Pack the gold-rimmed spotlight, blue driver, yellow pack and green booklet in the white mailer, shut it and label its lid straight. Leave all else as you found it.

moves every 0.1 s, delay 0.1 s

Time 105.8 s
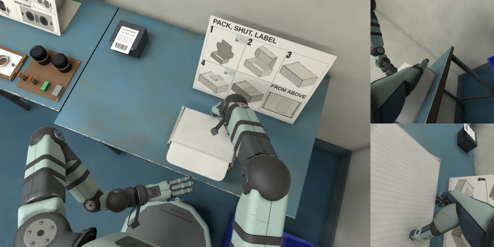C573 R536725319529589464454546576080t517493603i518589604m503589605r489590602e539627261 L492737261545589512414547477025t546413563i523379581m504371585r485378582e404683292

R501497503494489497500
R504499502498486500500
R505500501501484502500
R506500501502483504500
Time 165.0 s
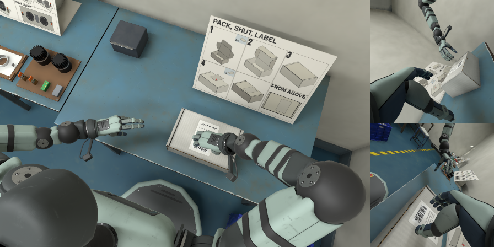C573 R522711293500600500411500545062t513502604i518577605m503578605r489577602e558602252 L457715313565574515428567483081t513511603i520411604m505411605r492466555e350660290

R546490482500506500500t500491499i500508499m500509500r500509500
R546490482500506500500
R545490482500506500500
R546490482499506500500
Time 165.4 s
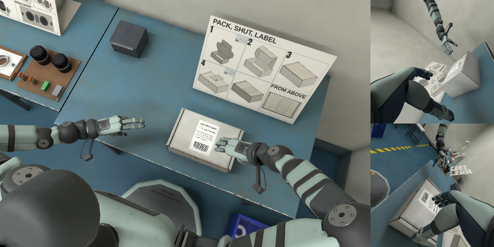C573 R541706286500600500415499552080t513490603i518589604m503589605r489589602e564600237 L457716313565574515428567483081t513511603i520411604m505411605r492466555e350660290

R546490482499506499500
R537492485500505499500
R519495492
R505498497
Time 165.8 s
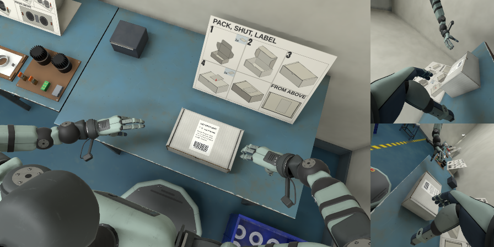C573 R559702279500600500419500559080t513489603i518589604m503590605r489590602e566599226 L457715313565574515428567483081t513511603i520411604m505411605r492466555e350660290

hold
hold
hold
R500500499
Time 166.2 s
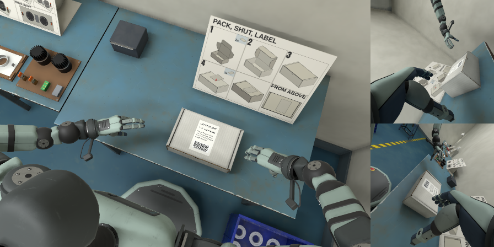C573 R560702278500600500420500560080t513489603i518589604m503590605r489590602e566599225 L457716313565574515428567483081t513511603i520411604m505411605r492466555e350660290

R501500499
hold
R500500499
hold
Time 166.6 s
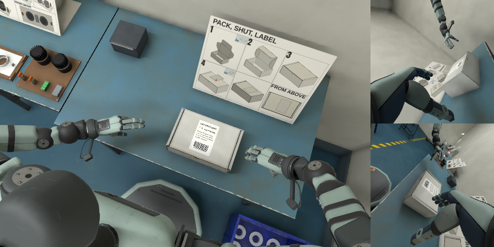C573 R560702278500600500420500560080t513489603i518589604m503590605r489590602e566599225 L457716313565574515428567483081t513511603i520411604m505411605r492466555e350660290

hold
hold
hold
hold
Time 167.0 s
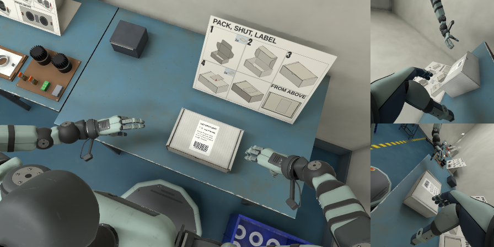C573 R560702278500600500420500560080t513489603i518589604m503590605r489590602e566599225 L457716313565574515428567483081t513511603i520411604m505411605r492466555e350660290

hold
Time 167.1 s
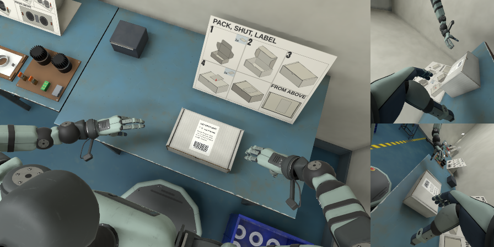C573 R560702278500600500420500560080t513489603i518589604m503590605r489590602e566599225 L457716313565574515428567483081t513511603i520411604m505411605r492466555e350660290

hold
hold
hold
hold
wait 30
done
